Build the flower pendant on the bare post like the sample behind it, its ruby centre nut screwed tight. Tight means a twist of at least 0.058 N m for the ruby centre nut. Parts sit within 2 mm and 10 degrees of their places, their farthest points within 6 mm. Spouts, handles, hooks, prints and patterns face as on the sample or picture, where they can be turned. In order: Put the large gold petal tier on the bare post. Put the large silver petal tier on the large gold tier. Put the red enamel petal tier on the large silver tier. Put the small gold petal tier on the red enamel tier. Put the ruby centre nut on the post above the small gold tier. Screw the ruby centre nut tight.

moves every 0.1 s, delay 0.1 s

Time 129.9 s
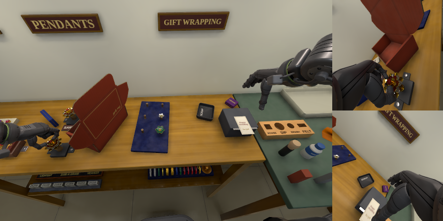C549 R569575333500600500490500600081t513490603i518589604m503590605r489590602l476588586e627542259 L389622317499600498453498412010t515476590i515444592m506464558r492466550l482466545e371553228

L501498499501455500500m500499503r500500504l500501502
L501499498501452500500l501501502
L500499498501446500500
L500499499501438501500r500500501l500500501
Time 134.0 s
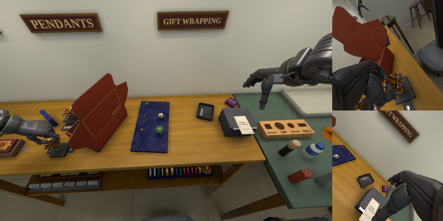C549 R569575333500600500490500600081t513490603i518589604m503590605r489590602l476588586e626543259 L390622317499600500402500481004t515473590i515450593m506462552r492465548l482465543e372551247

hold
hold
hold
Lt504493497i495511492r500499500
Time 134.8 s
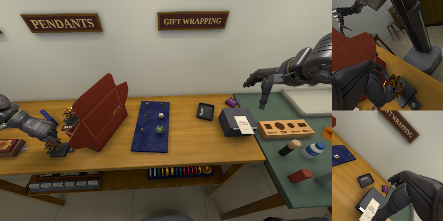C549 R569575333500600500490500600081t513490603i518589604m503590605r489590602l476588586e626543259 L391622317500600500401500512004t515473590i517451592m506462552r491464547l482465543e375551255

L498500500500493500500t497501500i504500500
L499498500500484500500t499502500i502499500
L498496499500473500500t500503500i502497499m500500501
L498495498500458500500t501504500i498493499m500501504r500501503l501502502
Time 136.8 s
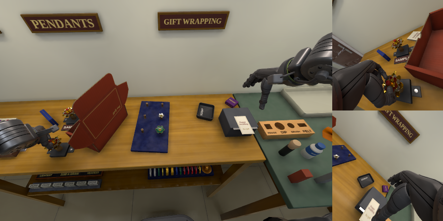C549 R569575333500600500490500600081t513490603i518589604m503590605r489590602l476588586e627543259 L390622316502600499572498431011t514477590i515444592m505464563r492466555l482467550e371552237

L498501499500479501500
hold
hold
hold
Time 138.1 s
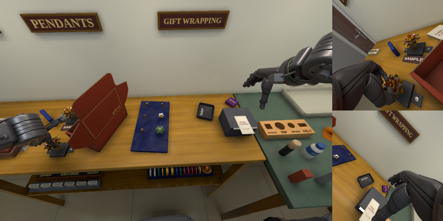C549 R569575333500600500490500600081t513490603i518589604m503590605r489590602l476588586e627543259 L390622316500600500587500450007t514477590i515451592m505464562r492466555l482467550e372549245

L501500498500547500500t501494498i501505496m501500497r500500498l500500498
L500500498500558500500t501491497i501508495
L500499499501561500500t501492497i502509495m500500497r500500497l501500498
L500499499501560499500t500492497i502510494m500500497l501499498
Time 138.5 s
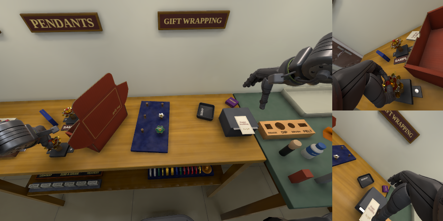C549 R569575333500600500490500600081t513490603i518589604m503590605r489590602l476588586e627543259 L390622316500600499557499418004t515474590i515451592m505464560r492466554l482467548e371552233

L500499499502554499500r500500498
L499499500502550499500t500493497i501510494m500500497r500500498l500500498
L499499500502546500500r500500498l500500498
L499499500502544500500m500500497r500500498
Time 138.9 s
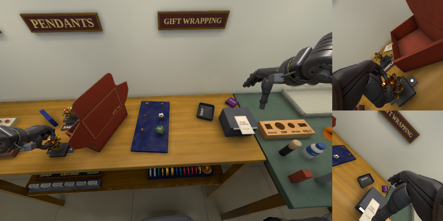C549 R569575333500600500490500600081t513490603i518589604m503590605r489590602l476588586e627543259 L390622316500600498497498400004t515474590i515451592m505463557r492466552l483467546e371554225

L499499500501544500500
L499499500501546499500m500500498r500500498l500499498
L499499499501552499500
L499499499501559499500
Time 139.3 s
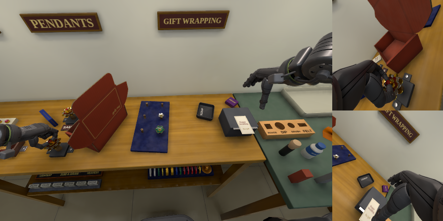C549 R569575333500600500490500600081t513490603i518589604m503590605r489590602l476588586e626543259 L390622317499600499450499413004t515474590i515451592m505463554r492466550l482467545e371553228

L499499500501565499500m500499499r500499499l500499499
L500499500500569498500
L501499500500564498500e511496559
L501499500500554498500t499495498r500499499
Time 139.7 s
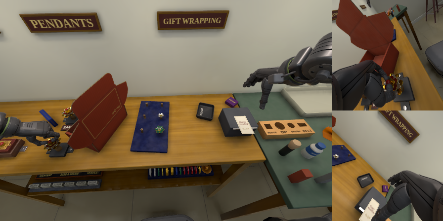C549 R569575333500600500490500600081t513490603i518589604m503590605r489590602l476588586e626543259 L390622317499600500407499463004t515472589i515450592m505463553r492466548l482465543e371551242

L501499500500536499500i502512494
hold
Li502512493r499499499
hold
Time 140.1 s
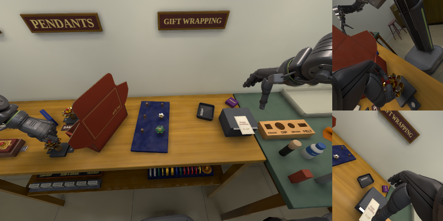C549 R569575333500600500490500600081t513490603i518589604m503590605r489590602l476588586e626543259 L391622317500600500401500511004t515473590i515450592m505462553r492465547l482465543e375551254

hold
L500500499500500500500
hold
hold
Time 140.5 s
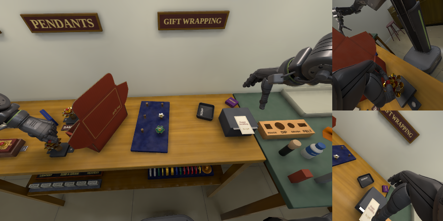C549 R569575333500600500490500600081t513490603i518589604m503590605r489590602l476588586e626543259 L391622317500600500401500513004t515473590i515451592m505462553r491464547l482465543e375551255

hold
L499499500500499500500i502509495
L499499500500497500500t500498499i501504498
L499499500499494499500t500501500i499500500
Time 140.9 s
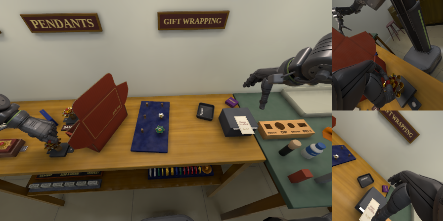C549 R569575333500600500490500600081t513490603i518589604m503590605r489590602l476588586e626543259 L391622317500600501401500512004t515473590i516451592m505462553r491464547l482465543e375551255

L498499500499489499500i499499500
L498497500500479499500t500502500i500498500
L498495499500467500500t500503500i500498499
L498495499500451500500t500504500i500497499
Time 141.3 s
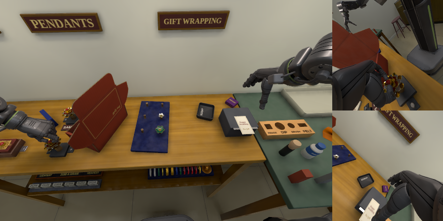C549 R569575333500600500490500600081t513490603i518589604m503590605r489590602l476588586e627543259 L390622317500600500400500498007t515475590i515448593m505462553r491464547l482465543e374551252

L498497498500438500500t500502500
L499498498500433500500
L500498498501434500500i500498500m500501504r500500501l500501501
L501498499501440499500
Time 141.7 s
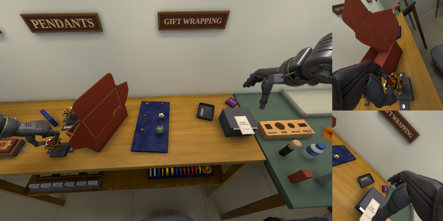C549 R569575333500600500490500600081t513490603i518589604m503590605r489590602l476588586e627543259 L389621317499600499422498438011t515478590i515446592m505463553r491464547l482465543e371552237

L502498500502447499500t500499501m500500505r500502505l501502504
L502498500502452499500m500500505r500501504l500500503
L502498499502455499500l500501503
L501499498501454500500m500500504r501502503
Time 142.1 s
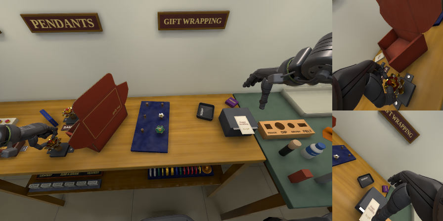C549 R569575333500600500490500600081t513490603i518589604m503590605r489590602l476588586e627543259 L389621317500600499470499405011t515477590i515444592m505463559r491466551l482467546e371553226

L500499498501452500500r501502503l500500501
L500498499501446500500r500501503l501500501
L500498500501440501500r500499502l501500503
L500499500501433501500e500495541
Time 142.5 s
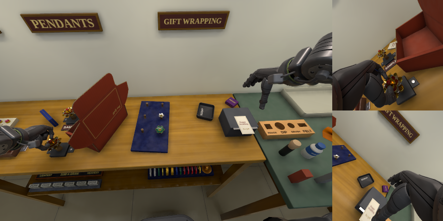C549 R569575333500600500490500600081t513490603i518589604m503590605r489590602l476588586e627543260 L390621316501600498524498403010t515477591i515444592m505463562r492467554l482467547e371553226

L500499500501430501500
Re499498500 L499500500501438502500e505491555
Re500500499 L500502500501452502500e507486550
L499501499500470502500
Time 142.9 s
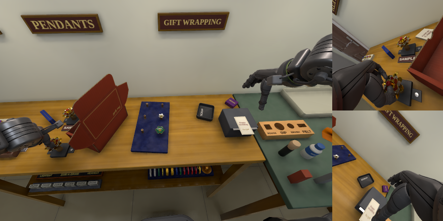C549 R569576333500600500490500600081t513490603i518589604m503590605r489590602l476588586e627543259 L390622316501600500582499442010t515477591i515444592m505463562r492466555l482467550e371552239

L498500499
hold
hold
hold
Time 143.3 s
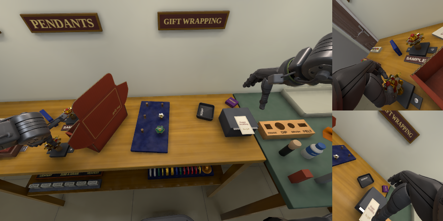C549 R569575333500600500490500600081t513490603i518589604m503590605r489590602l476588586e627543259 L390622316500600500591500459010t515477591i515444592m505463562r492466555l482467550e373549247

L500500499500500500500
hold
Lt500495500i500505500
L500499499500501500500
L500499499500503500500t499500500i500505500
L499499499500505500500i501505500
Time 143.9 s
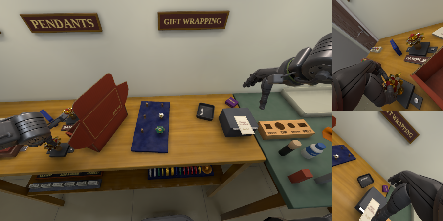C549 R569575333500600500490500600081t513490603i518589604m503590605r489590602l476588586e627542259 L390622316500600500591500459007t515475591i515447592m505463562r492466555l482467550e373549247

L499500499500507500500t500502499i501505500
L499500499500510500500i501505500
L501500499500518500500t500498499i500501499
L501500499500528500500t500493498i500504497m500500499r500500499l500500499
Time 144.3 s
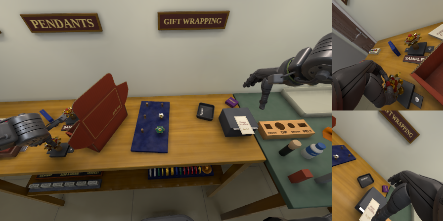C549 R569575333500600500490500600081t513490603i518589604m503590605r489590602l476588586e627542259 L389622316500600500588500453007t515477590i516452592m505463562r492466555l482467550e372549245

L501499499500541499500t500489496i501507495m500500497r500500497l500500498
L500499499500554499500t501490496i502509494
L500499499501561500500t501490496i502510494m500500497l501500498
L500499499502561500500i502511494m500500497r500500498l501499498
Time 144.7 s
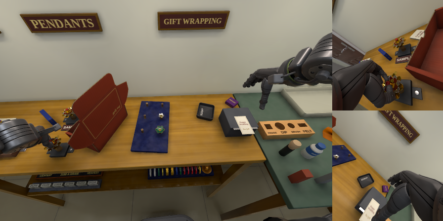C549 R569575333500600500490500600081t513490603i518589604m503590605r489590602l476588586e627542259 L390622316501600499563498423004t514474590i515451592m505463560r492466553l482467548e371551235

L499499499502557500500r500500498
L499499500501551500500m500500497r500500498l500500498
L499499500501547500500
L499499500502544499500m500500498r500500498l500500498
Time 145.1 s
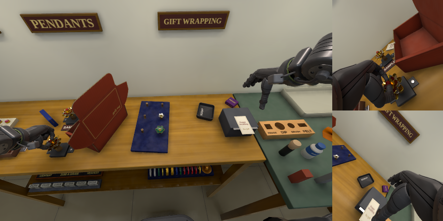C549 R569575333500600500490500600081t513490603i518589604m503590605r489590602l476588586e627542259 L390622316500600498504498400004t515474590i515451592m505463557r492466551l483466546e371554225

L499499500501544499500m500500498r500500498
L499499500501545499500
L499499500501549499500
L499500499501555499500m500499498r499499499l500499499
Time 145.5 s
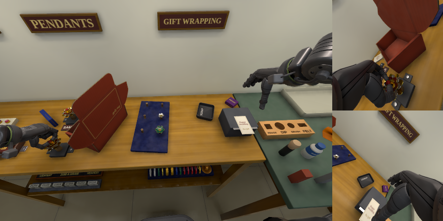C549 R569575333500600500490500600081t513490603i518589604m503590605r489590602l476588586e626542259 L390622317499600499456499410004t515474590i515451592m506463554r492466549l482466544e371553228

L499500499501562499500
L500500500501568499500
L500500500500567498500e510496559
L501500500500560498500t499492497r500499499l500499499
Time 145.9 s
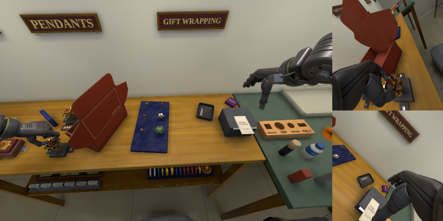C549 R569575333500600500490500600081t513490603i518589604m503590605r489590602l476588586e626542259 L390622317499600500411499455004t515473590i515450592m506462552r491465548l482465544e371552240

L501500500500545499500
L501500500500527499500
L500500500500513500500
hold
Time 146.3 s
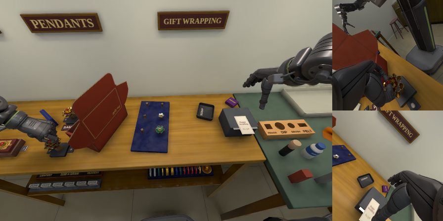C549 R569575333500600500490500600081t513490603i518589604m503590605r489590602l476588586e626542259 L390622317500600501400500509004t515473590i515451592m506462552r491465547l482464543e374551254

hold
hold
L500500500500500500500
hold
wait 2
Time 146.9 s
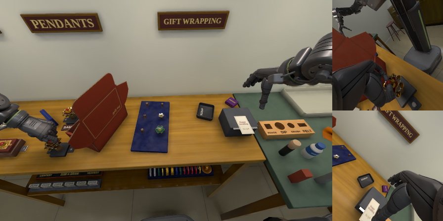C549 R569575333500600500490500600081t513490603i518589604m503590605r489590602l476588586e626542259 L391622317500600501401500513004t515473590i515451592m506462552r492465547l482464543e375551255

L500500500499499500500t499493497i502510494r500499500
L500500500499497500500t500497499i501505498
L499500500499494500500t500501500i500499500r500501500
L499499500500489500500r500501500
L498498500500479500500t500502500i500498500
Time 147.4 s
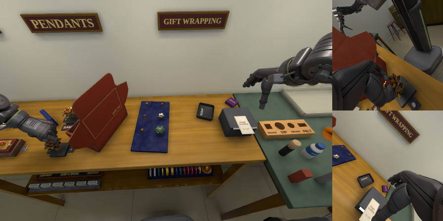C549 R569575333500600500490500600081t513490603i518589604m503590605r489590602l476588586e626542259 L391622317500600500401500510005t515473590i515450592m506462552r492464547l482464543e375551254

L498496500500466500500t500503500i500497500
L498496499500450500500t499504500i499496500
L498496498500438500500t500502500i499496500
L499497498500433499500i499498500
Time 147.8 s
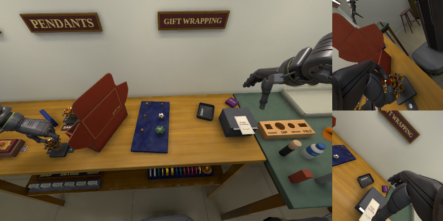C549 R569575333500600500490500600081t513490603i518589604m503590605r489590602l476588586e627542259 L390621317499600500402499479009t515476590i515447592m506462552r492465547l482464543e373551246

L500498498501434499500i500498499m500501504r500501503l500501501
L501498499501440499500m500501505l501502503
L502498500502447499500t499500500i500500499m500500506r500501506l501503504
L502498500502452499500m500500505l500501505
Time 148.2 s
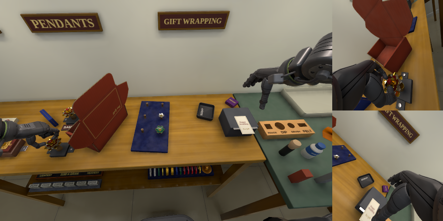C549 R569575333500600500490500600081t513490603i518589604m503590605r489590602l476588586e627542259 L389621317499600498441498419011t515477590i514444592m506463555r492466549l482465544e371553230

L502498499501455500500m500500505
L501498499501454500500r500500502l500500503
L500499498501452500500r500500502
L500499498501445500500
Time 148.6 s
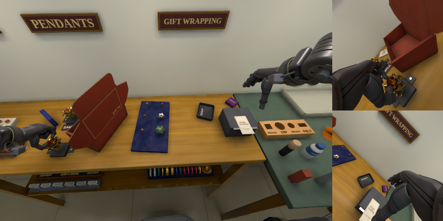C549 R569575333500600500490500600081t513490603i518589604m503590605r489590602l476588586e627542259 L390621316500600498488498401011t514477590i514444591m506463561r492466553l482467549e371553225

L500499499501439501500
Re499500500 L500499499501432501500r500500501e501495541
L500499500502430501500
L499500500502439502500
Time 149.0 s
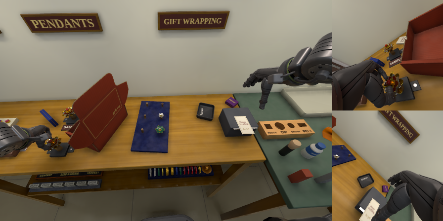C549 R569575333500600500490500600081t513490603i518589604m503590605r489590602l476588586e627542259 L390621316501600498550498413011t514477590i514444591m506463562r492466555l482467550e371553231

Re499500500 L499502500501453502500e507486549
L499502499500471502500
L498500499499485501500
hold
